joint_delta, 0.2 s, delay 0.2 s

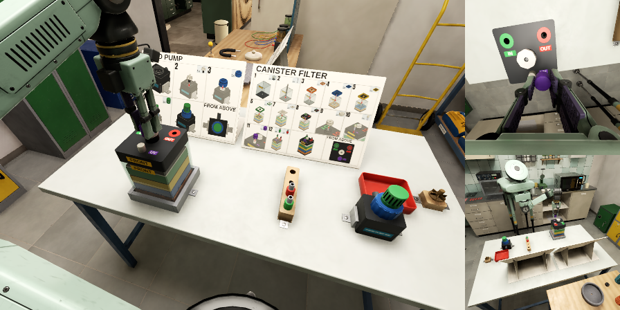R joints -79 111 66 97 64 109 -1, 635 194 274, 0 -1 -100, -44 -90 1, 27. Torso joints 605. Base. Head 0 44. Camera 239 0 559, 73 0 -69, 0 -100 0

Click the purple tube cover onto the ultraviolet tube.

R481489532496524478566473
